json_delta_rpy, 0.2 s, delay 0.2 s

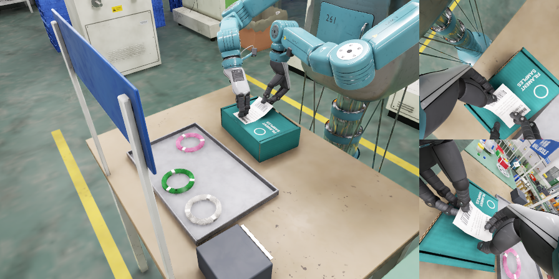R 453 -72 90, -2 -5 -100, 34 94 -5, 33, tips 15 21 125, 21 68 124, 4 70 124. L 373 -43 106, 75 1 -66, 65 -11 75, 0, tips 15 -40 124, 20 -52 125, 4 -52 125. Base. Camera 957 670 657, -36 -71 -61, -87 50 -6

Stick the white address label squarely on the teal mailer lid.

{"right": {"position": {"x": -0.7, "y": 0.5, "z": -0.7}, "grip": 0.45, "index": {"index_x": 0.7, "index_y": 1.4, "index_z": 0.2}, "middle": {"middle_x": 0.7, "middle_y": 1.7, "middle_z": 0.3}}, "left": {"position": {"x": 0.5, "y": 0.2, "z": 0.4}, "grip": 0.08, "thumb": {"thumb_x": 0.0, "thumb_y": 4.8, "thumb_z": 0.0}, "index": {"index_x": 0.0, "index_y": -5.6, "index_z": 0.0}, "middle": {"middle_x": 0.1, "middle_y": -5.8, "middle_z": 0.1}}}
